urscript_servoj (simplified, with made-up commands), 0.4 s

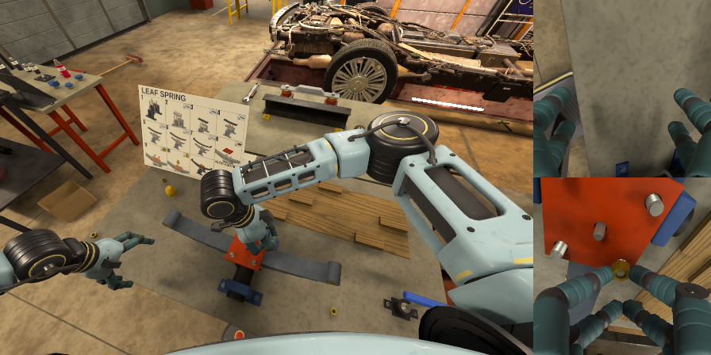R joints 87 7 -104 104 89 -99 101, 323 -27 163, -4 -39 -92, 100 -5 -2, 11, tips 18 -14 131, 19 13 130, -19 7 128, -19 -6 128. L joints 37 100 -74 133 -112 41 16, 324 336 97, 22 -17 -96, 88 -39 27, 94, tips 18 55 131, 19 -55 131, -19 -55 131, -19 55 132. Torso joints 774. Base. Head -6 52. Camera 127 -4 664, 62 -6 -78, -10 -100 0
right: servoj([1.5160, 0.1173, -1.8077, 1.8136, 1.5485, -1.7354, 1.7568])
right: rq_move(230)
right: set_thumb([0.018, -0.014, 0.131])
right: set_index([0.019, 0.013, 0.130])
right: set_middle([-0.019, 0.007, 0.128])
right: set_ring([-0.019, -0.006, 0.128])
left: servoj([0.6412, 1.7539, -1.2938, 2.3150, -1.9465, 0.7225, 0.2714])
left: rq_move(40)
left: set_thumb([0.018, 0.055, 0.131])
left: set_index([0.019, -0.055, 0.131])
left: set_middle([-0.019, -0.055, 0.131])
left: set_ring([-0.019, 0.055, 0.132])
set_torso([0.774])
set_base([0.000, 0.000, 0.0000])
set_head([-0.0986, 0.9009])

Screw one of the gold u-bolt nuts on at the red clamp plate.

right: servoj([1.4638, 0.1973, -1.7486, 1.7459, 1.6955, -1.6901, 2.2457])
right: rq_move(255)
right: set_thumb([0.018, -0.006, 0.128])
right: set_index([0.019, 0.001, 0.126])
right: set_middle([-0.019, 0.003, 0.126])
right: set_ring([-0.019, -0.001, 0.126])
left: servoj([0.6416, 1.7565, -1.2934, 2.3166, -1.9438, 0.7223, 0.2699])
left: rq_move(39)
left: set_index([0.019, -0.056, 0.131])
left: set_ring([-0.019, 0.056, 0.131])
set_torso([0.773])
set_base([0.000, 0.000, -0.0002])
set_head([-0.1012, 0.9006])
